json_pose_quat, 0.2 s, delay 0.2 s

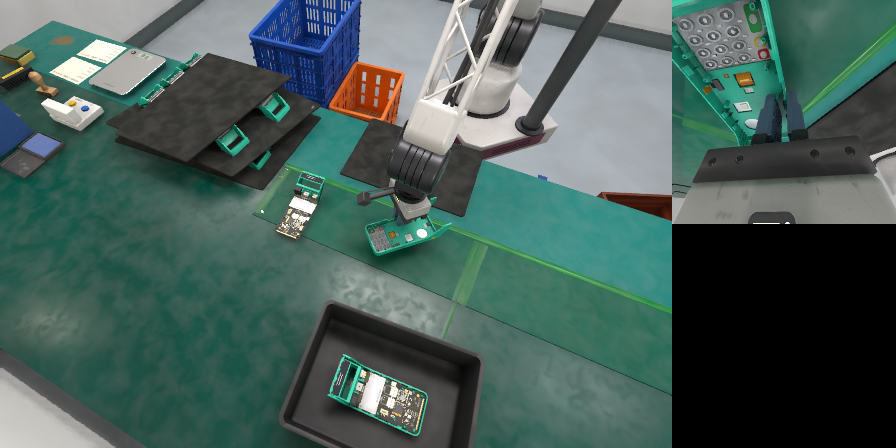R 528 424 59, 0 1 -100, -1 -100 -1, 11. Camera 810 777 740, -16 -49 -86, -94 33 -1
{"arm": {"position": [0.528, 0.424, 0.059], "rotation": [0.003, -1.000, 0.005, -0.001], "gripper": 0.011}}

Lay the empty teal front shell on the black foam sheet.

{"arm": {"position": [0.481, 0.338, 0.063], "rotation": [0.002, -0.995, -0.101, -0.001], "gripper": 0.000}}
